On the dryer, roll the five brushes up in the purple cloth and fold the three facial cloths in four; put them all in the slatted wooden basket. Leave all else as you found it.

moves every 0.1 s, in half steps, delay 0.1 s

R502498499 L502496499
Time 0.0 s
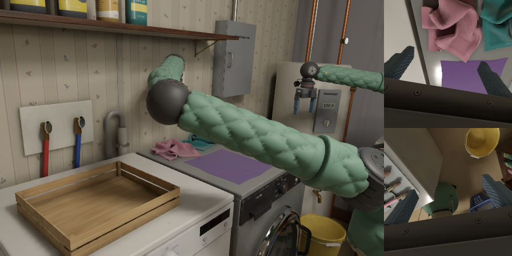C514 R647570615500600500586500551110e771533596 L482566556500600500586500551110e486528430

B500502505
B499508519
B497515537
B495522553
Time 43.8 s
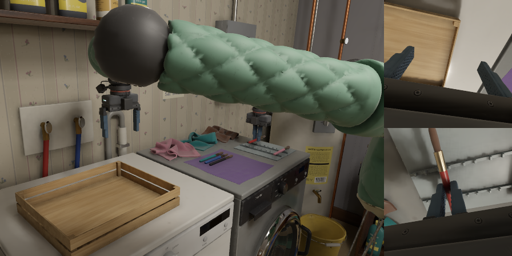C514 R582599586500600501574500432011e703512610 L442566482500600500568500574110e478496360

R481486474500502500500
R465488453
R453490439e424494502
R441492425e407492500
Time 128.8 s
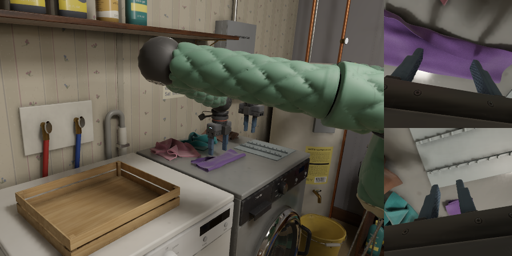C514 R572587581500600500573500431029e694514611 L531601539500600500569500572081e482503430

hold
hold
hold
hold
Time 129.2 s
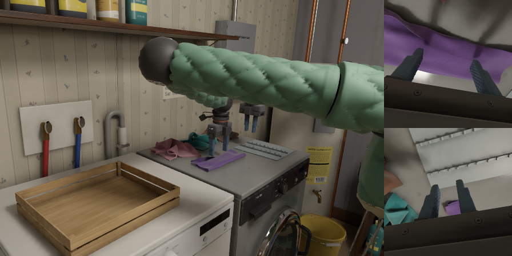C514 R572587581500600500573500431029e694514611 L531601539500600500569500572081e482503430

R501496496 L500496497
hold
hold
hold
L498496493500514500503
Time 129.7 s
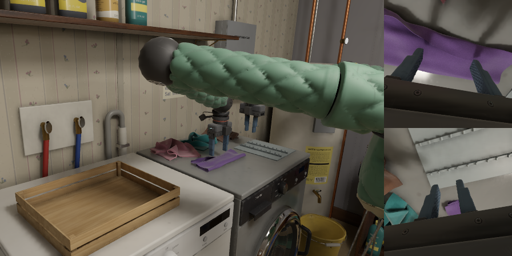C514 R572587581500600500573500431029e694514611 L531601539500600500569500572081e482503430

L497494489500528500504
L495494487500534500500e499506499
L495496487500534500500e499504499
L495496487500534500500
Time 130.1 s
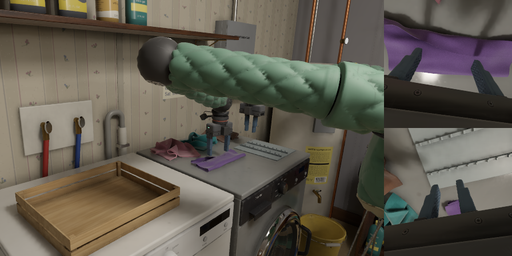C514 R572587581500600500573500431029e694514611 L530600538500600500583500556085e481502428

L495496487500534500503
L495496487500534500500
L494496486500534500500
L495496485500534500500
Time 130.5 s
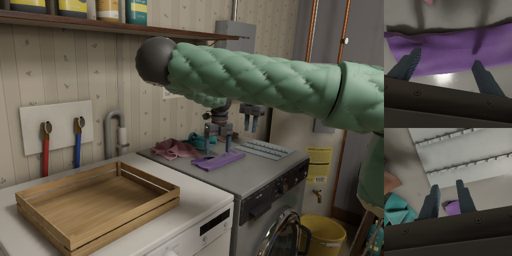C514 R572587581500600500573500431029e694514611 L529600536500600500594500534088e481503426

L495496485500534500500e497508494
L495496485500532500500e500502500
L495496485500532500503
L497496486500530500500
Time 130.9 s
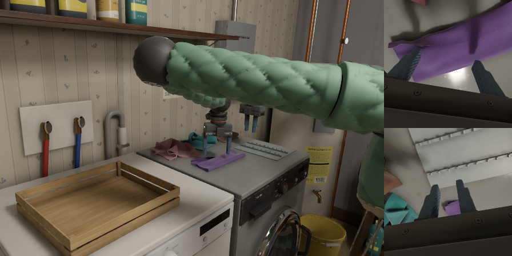C514 R572587581500600500573500431029e694514611 L528600533500600500599500511088e480503423

L495496485500532500504
L495496485501530501500
L495498485501530501500
L497498483500530500500
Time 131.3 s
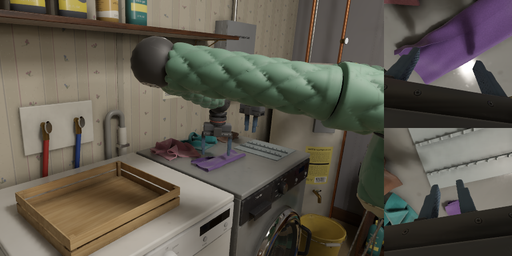C514 R572587581500600500573500431029e694514611 L527600530500600500599500489092e479503420

L495496482500530500500e498506496
L495496482500530500500e497504492
L495496485500530500500e498506496
L495498485500530500500e497512494
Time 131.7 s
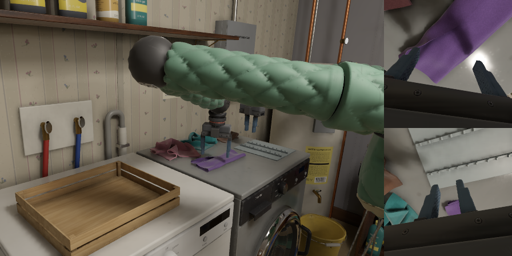C514 R572587581500600500573500431029e694514611 L526600527500600500595500468092e478503417

L495498485500528500500e497510494
L495498482500528500500e498506496
L495498482500528500500
L495502479500532500500
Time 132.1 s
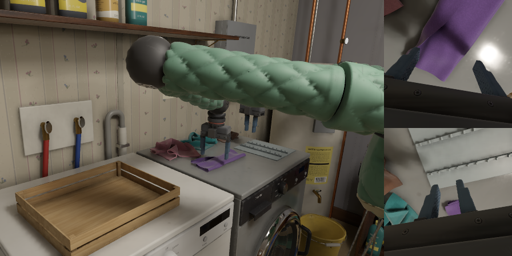C514 R572587581500600500573500431029e694515611 L525600524500600500586500449092e478503414

L495508479500532500500
L494516480500528500500
L495518485500522500500
L498518490500512500500
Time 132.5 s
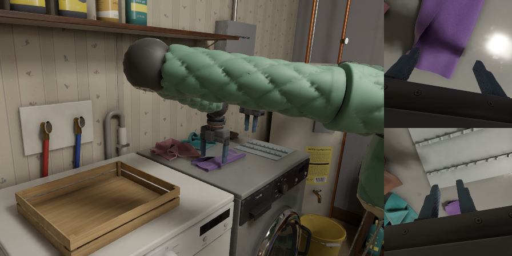C514 R572587581500600500573500431029e694514611 L524603521500600500574500433092e477505411

L500514494
L500514497
L501512499
L503512500
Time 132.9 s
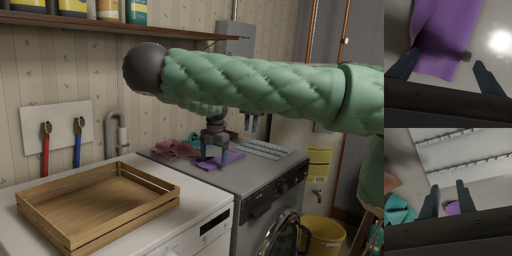C514 R572587581500600500573500431029e694514611 L524606521500600500573500432092e477507412

L503510500
hold
L501500499
hold
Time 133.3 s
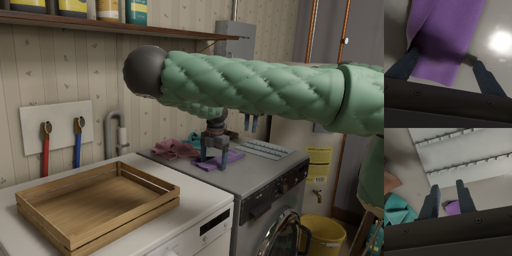C514 R572587581500600500573500431029e694514611 L524608521500600500573500432092e477508412

hold
L506498503e503502517
L509498508
L512498511
L510498512
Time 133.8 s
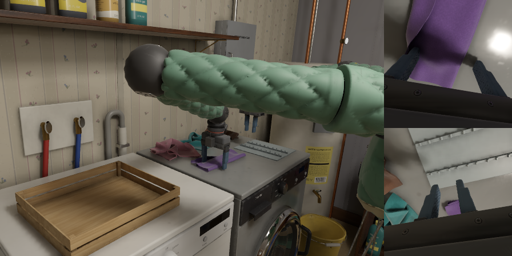C514 R572587581500600500573500431029e694515611 L526608523500600500573500432092e477508415

L510498512
L510498512501502499500
L513498512
L513498512
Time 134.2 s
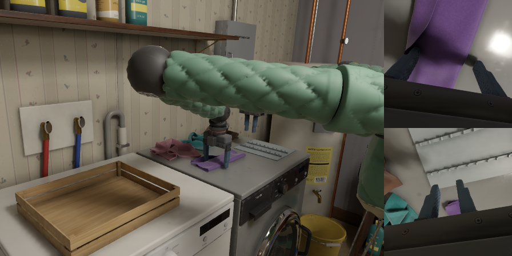C514 R572587581500600500573500431029e694515611 L528608526501600500573500431092e478509418

L512498514
L512498517
L512498517
L510496515e508504529
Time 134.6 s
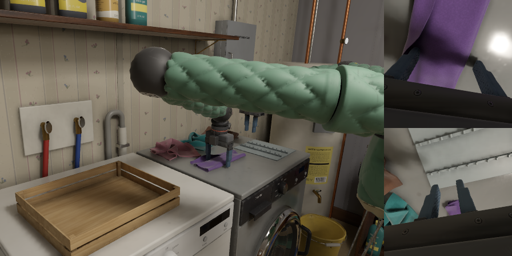C514 R572587581500600500573500431029e694515611 L530608530500600500573500431092e479509422

L512496517
L512496517
L512498514
L512498517
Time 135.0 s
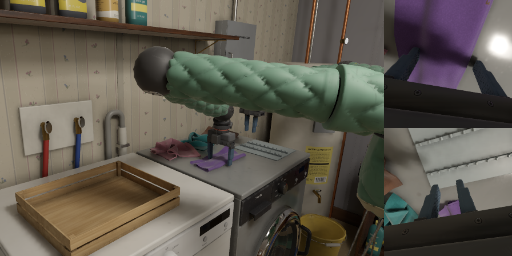C514 R572587581500600500573500431029e694514611 L533608533501600500573500431092e480509426

L513498515
L513498515
L513496512
L513496512
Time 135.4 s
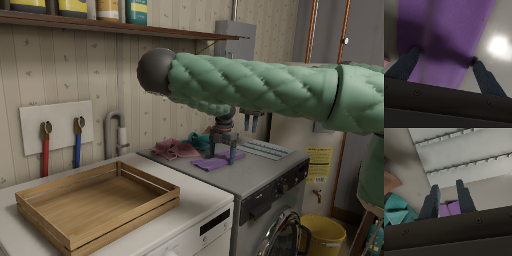C514 R572587581500600500573500431029e694514611 L535608537501600500573500431092e481509430

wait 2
L500498497
hold
L500498497500500500497
hold
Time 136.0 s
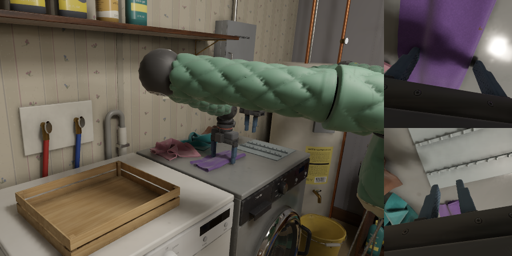C514 R572587581500600500573500431029e694514611 L536608538501600500573500431092e482510432

hold
L503498497500500500497
hold
L501500496499498501497
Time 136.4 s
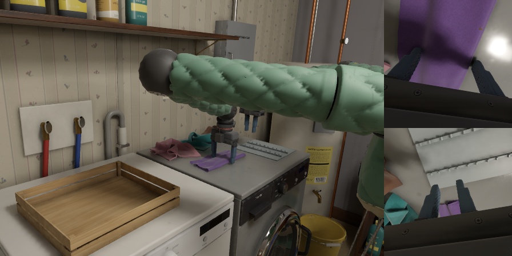C514 R572587581500600500573500431029e694514611 L536608538501600500573500431088e482510432

hold
L500498497501500501497
hold
L501496496500500500497
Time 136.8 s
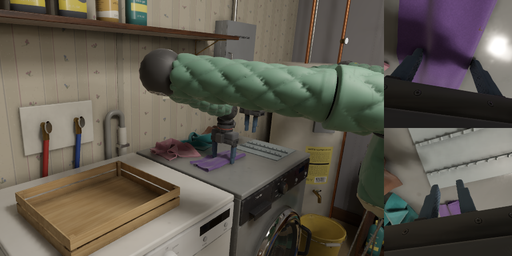C514 R572587581500600500573500431029e694514611 L536609538500600500573500432082e482510432

hold
L501498499500500500497
hold
hold
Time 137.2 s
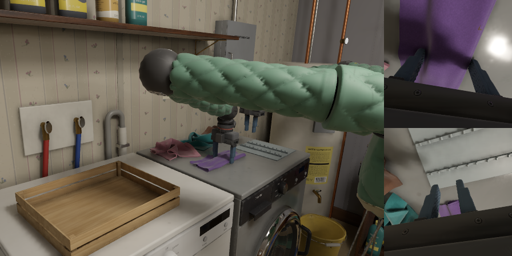C514 R572587581500600500573500431029e694514611 L537609538500600500573500432076e482510432

hold
L500496497501500499497
hold
L500498497500502500497
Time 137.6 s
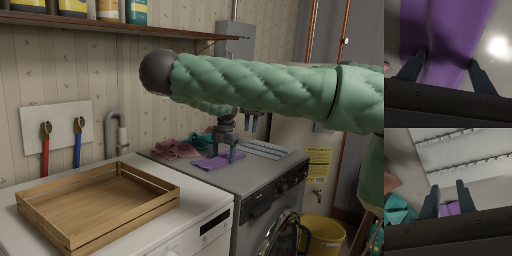C514 R572587581500600500573500431029e694514611 L536609538500600500573500432073e482510432

Le505500513
L501498499501500501497
hold
L501496496500500500497
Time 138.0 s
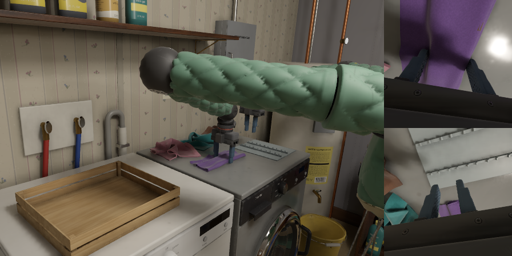C514 R572587581500600500573500431029e694514611 L537609538500600500573501431067e482509432

hold
L500498497500500500497
hold
L500498497500500500497
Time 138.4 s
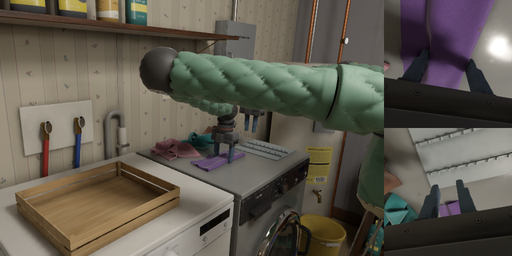C514 R572587581500600500573500431029e694514611 L536609538500600500573500431062e482509432

hold
L500500497500500500497
hold
L500496497501500499497
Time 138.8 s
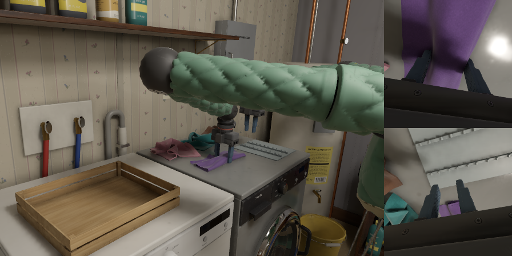C514 R572587581500600500573500431029e694514611 L536609538500600500573500431056e482509432

hold
L500496497500500500497
L501498499
L501498499500500500497
